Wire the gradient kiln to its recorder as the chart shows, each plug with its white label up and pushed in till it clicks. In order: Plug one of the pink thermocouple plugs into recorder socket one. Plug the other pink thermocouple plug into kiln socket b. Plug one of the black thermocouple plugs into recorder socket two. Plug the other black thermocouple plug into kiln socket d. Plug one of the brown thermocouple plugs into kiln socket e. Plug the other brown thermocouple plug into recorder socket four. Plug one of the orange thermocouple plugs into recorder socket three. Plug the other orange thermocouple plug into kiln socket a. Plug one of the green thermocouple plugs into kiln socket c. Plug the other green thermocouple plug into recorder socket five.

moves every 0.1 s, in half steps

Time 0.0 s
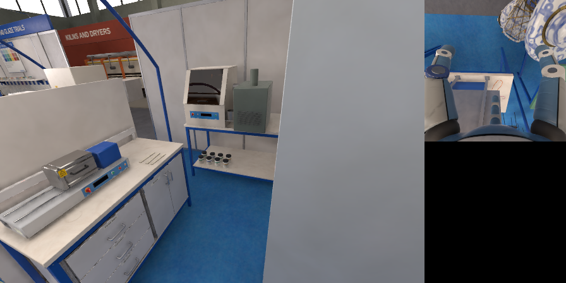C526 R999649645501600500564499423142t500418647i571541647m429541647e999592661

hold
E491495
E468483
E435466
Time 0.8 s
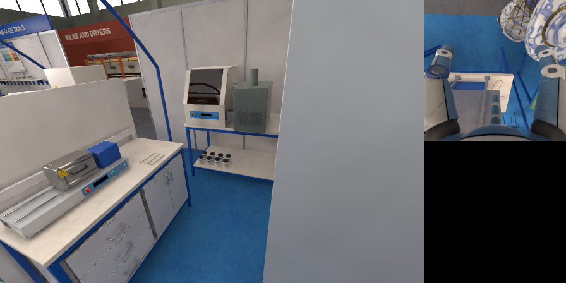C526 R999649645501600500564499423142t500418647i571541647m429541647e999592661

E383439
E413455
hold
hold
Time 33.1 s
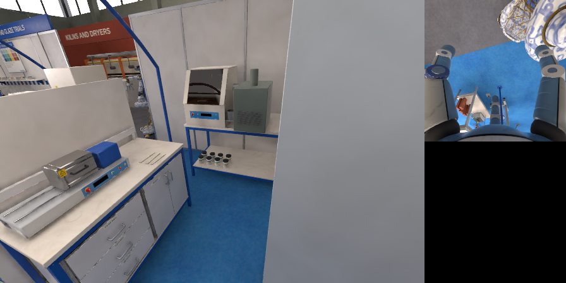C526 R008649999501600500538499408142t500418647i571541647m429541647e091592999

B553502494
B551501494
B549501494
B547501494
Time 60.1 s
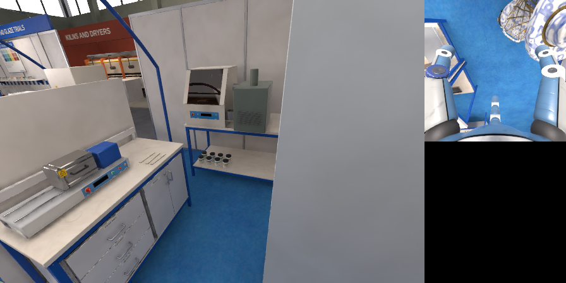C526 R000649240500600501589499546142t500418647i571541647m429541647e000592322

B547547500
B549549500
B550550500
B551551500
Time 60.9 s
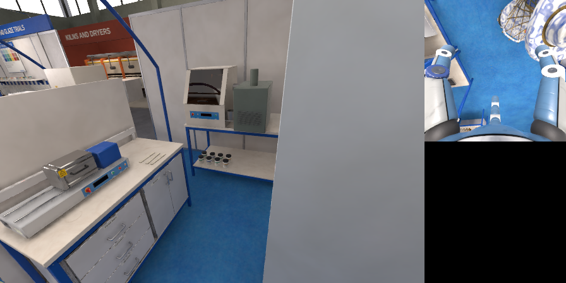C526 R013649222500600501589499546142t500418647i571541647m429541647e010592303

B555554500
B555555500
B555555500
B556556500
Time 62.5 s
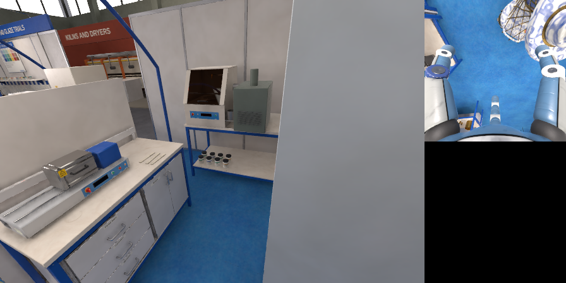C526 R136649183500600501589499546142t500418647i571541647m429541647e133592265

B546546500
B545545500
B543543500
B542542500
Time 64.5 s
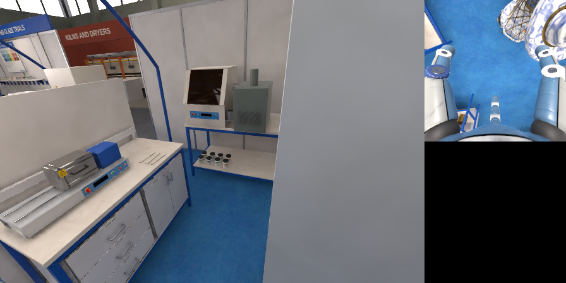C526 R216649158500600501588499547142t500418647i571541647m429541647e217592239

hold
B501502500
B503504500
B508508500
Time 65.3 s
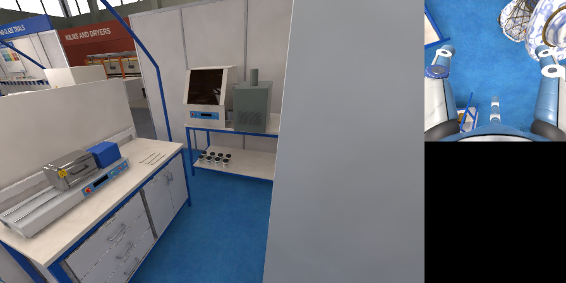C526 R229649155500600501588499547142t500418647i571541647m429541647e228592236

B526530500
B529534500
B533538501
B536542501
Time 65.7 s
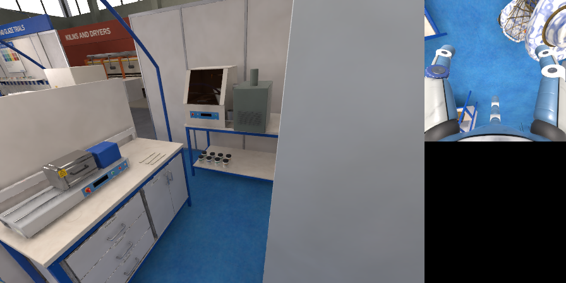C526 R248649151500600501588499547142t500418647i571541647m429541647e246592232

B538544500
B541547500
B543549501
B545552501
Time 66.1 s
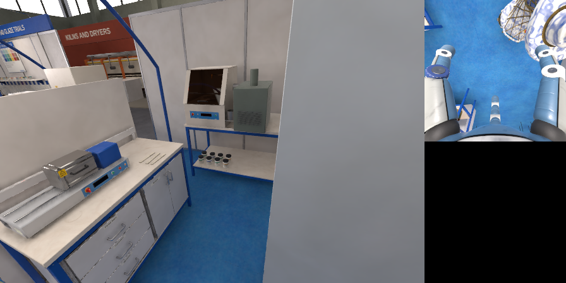C526 R275649144500600501588499547142t500418647i571541647m429541647e271592226

B546554501
B548555500
B549556500
B549557501
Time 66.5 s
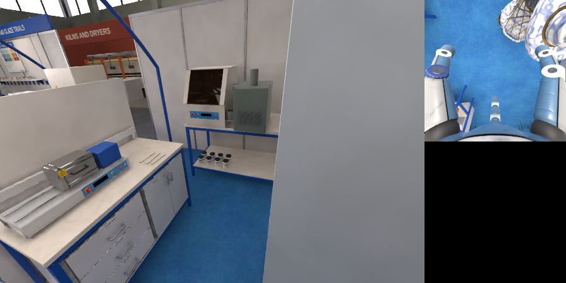C526 R305649137500600501588499547142t500418647i571541647m429541647e301592219

B549557501
B550557501
B550557501
B549557501
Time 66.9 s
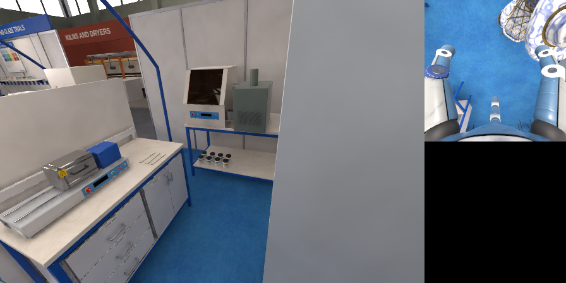C526 R337649130500600501588499547142t500418647i571541647m429541647e333592212

B547555500
B546554500
B545551501
B544550501
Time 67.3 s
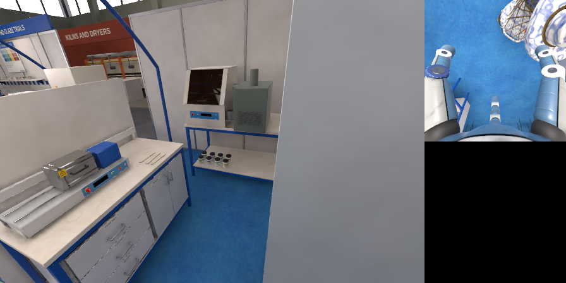C526 R366649124500600501588499548142t500418647i571541647m429541647e362592205

B541547501
B538544500
B536541500
B533539500
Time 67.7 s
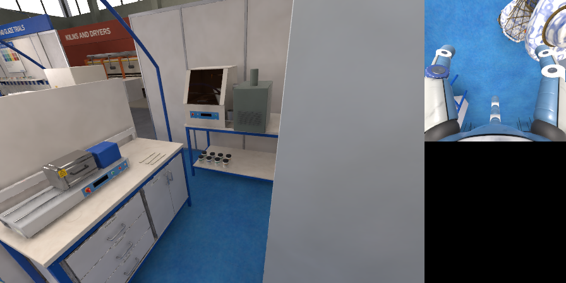C526 R390649119500600501588499548142t500418647i571541647m429541647e387592200

B530535501
B527531501
B523527500
B519523500
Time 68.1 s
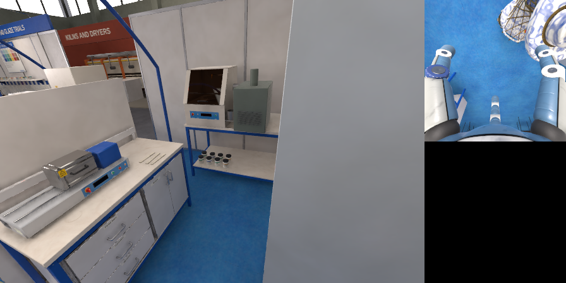C526 R406649115500600501588499548142t500418647i571541647m429541647e404592196

B516518500
B512513500
B508509500
B504505500
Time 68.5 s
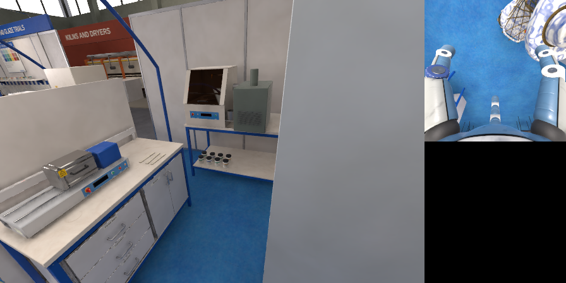C526 R413649114500600501588499548142t500418647i571541647m429541647e412592194

B503503500
B504505500
B507509500
B511513500
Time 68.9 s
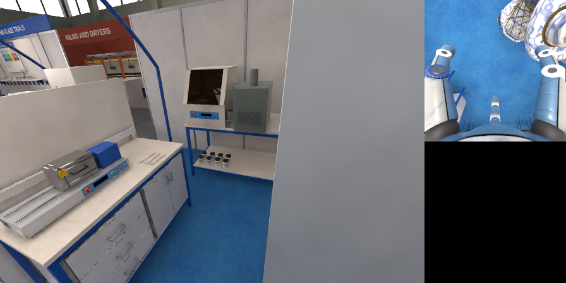C526 R417649113500600501588499548142t500418647i571541647m429541647e416592194

B515518500
B519523500
B523527500
B526531500
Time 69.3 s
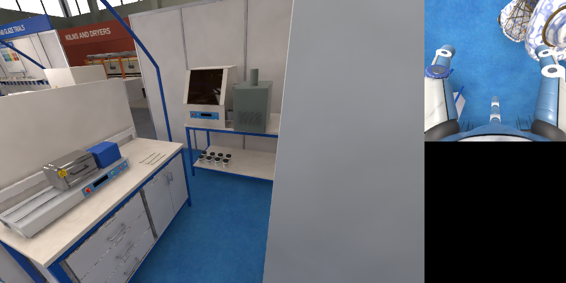C526 R428649111500600501588499548142t500418647i571541647m429541647e427592191

B529535500
B533539500
B536542500
B538546499
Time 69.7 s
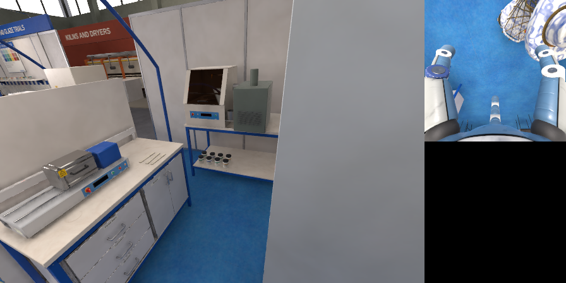C526 R451649106500600501588499548142t500418647i571541647m429541647e448592187

B540548499
B543551500
B545553500
B546555500
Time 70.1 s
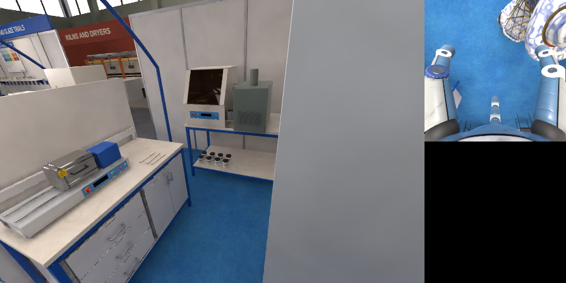C526 R479649100500600501588499548142t500418647i571541647m429541647e475592181

B546556500
B547557500
B548557499
B549558499
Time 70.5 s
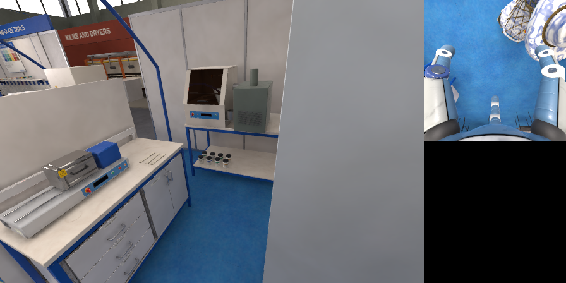C526 R506649095500600501588499547142t500418647i571541647m429541647e506592175

B549558500
B549558500
B547557500
B546555500
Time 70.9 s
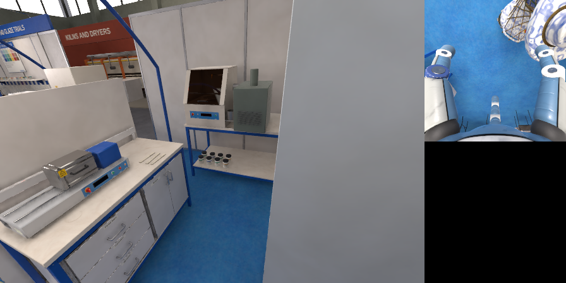C526 R541649088500600501588499547142t500418647i571541647m429541647e537592169

B545554500
B543551499
B541549499
B539546500
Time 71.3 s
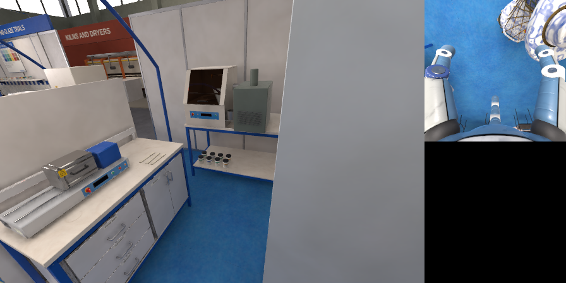C526 R569649082500600501588499547142t500418647i571541647m429541647e566592163

B537544500
B534541500
B531537500
B528533500
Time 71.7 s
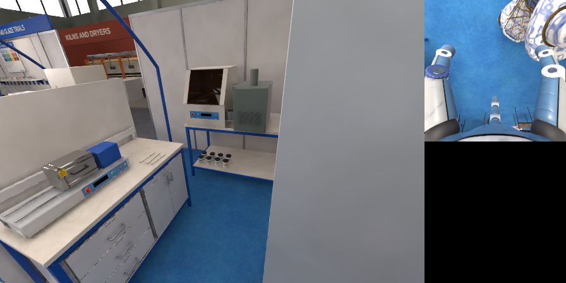C526 R590649078500600501588500547142t500418647i571541647m429541647e588592159

B524529499
B520525499
B517520500
B513515500
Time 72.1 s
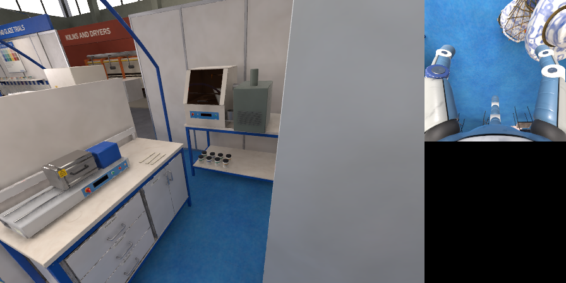C526 R603649075500600501588500547142t500418647i571541647m429541647e602592156

B509511500
B505506500
B503503501
B503504502
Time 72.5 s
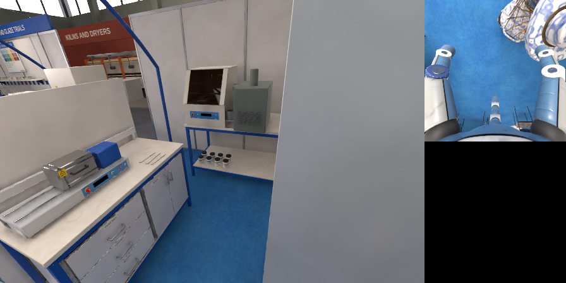C526 R606649074500600501588499547142t500418647i571541647m429541647e606592155

B505508504
B508513506
B512518509
B516523512
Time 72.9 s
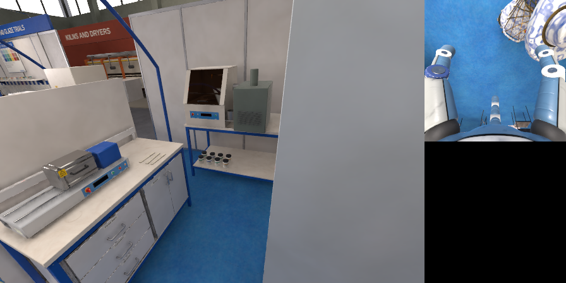C526 R615649073500600501587499549142t500418647i571541647m429541647e612592154

B518528514
B521532516
B524536518
B527541520
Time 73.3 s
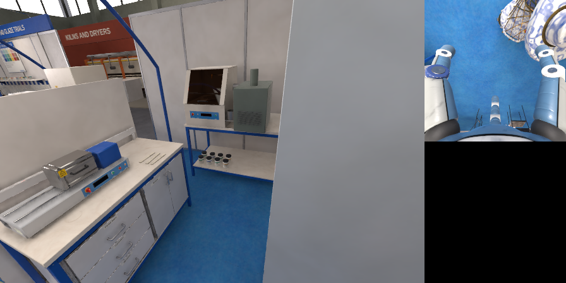C526 R636649071500600501585499553142t500418647i571541647m429541647e628592152

B529545522
B531549524
B533552525
B535555527
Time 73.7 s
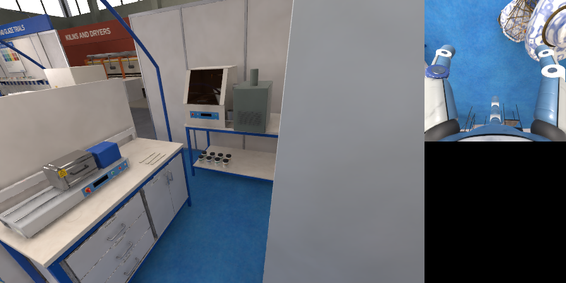C526 R663649071500600501581499559142t500418647i571541647m429541647e653592151

B537557528
B538559529
B539561530
B539562530
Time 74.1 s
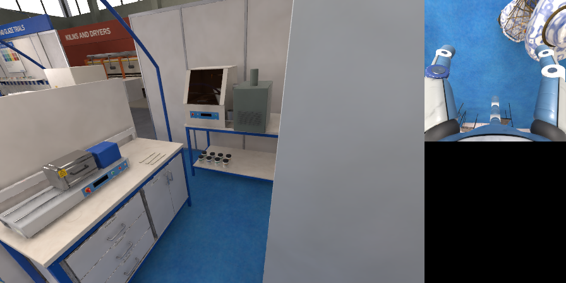C526 R705649073500600501575499566142t500418647i571541647m429541647e683592151

B540563531
B541564531
B541564531
B540564531
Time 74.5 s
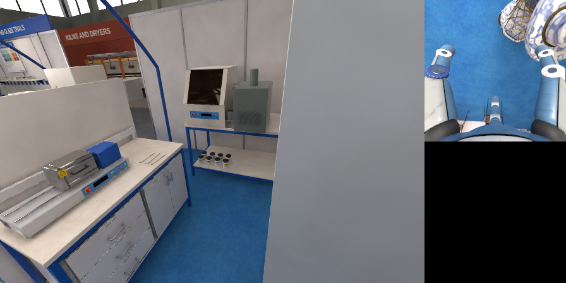C526 R744649079500600501569499573142t500418647i571541647m429541647e715592155

B540563531
B540562531
B538560530
B537558528
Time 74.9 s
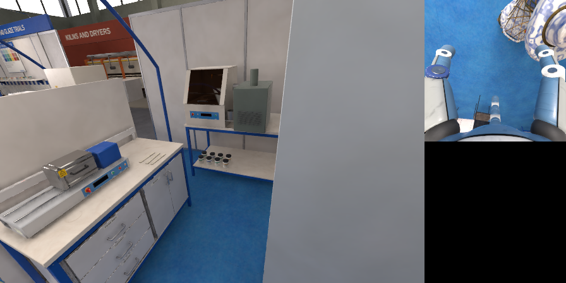C526 R781649088500600501562499579142t500418647i571541647m429541647e746592161

B536556527
B534553526
B532551525
B530547523
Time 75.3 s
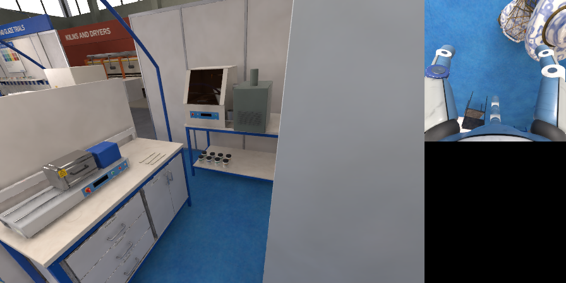C526 R812649099500600501556499583142t500418647i571541647m429541647e772592169

B528543521
B526539519
B523535517
B520530515
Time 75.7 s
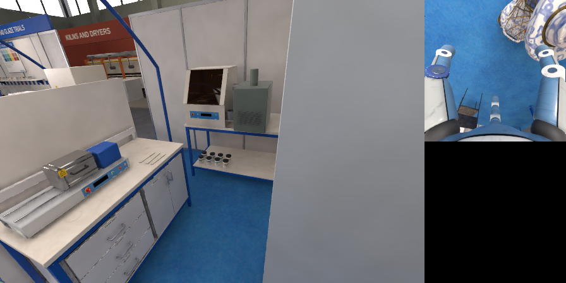C526 R835649108499600501551500586142t500418647i571541647m429541647e791592176

B516525513
B514521510
B511516508
B507511505
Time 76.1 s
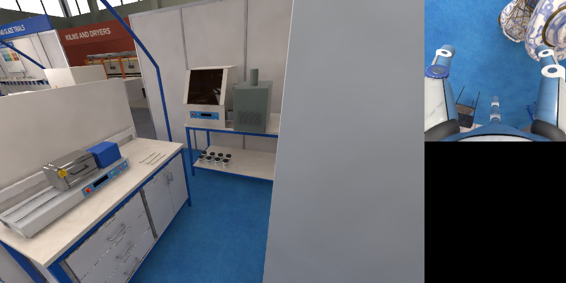C526 R845649113499600501549500587142t500418647i571541647m429541647e802592180

B504506503
hold
hold
hold
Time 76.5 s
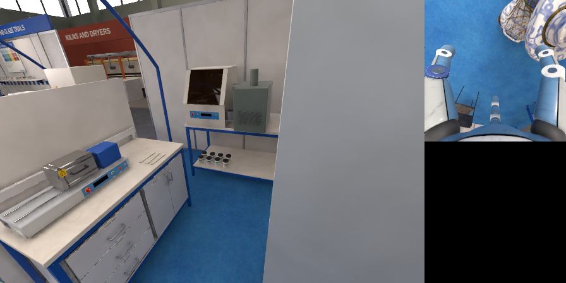C526 R847649113500600501548499588142t500418647i571541647m429541647e803592181

hold
hold
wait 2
B501501500
B503504500
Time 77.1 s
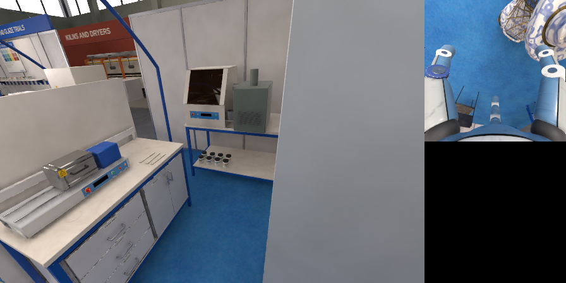C526 R847649114500600501548499588142t500418647i571541647m429541647e803592181

B506508501
B510512502
B513516502
B516521502
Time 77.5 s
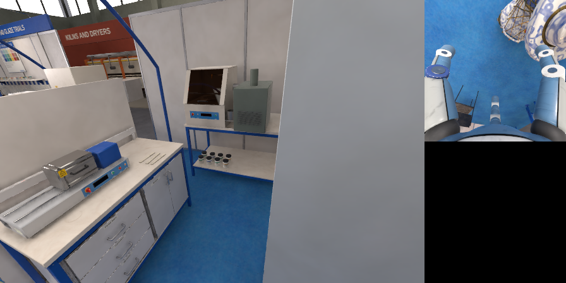C526 R853649116500600501548499588142t500418647i571541647m429541647e809592183

B520525502
B523529503
B526532504
B529536504
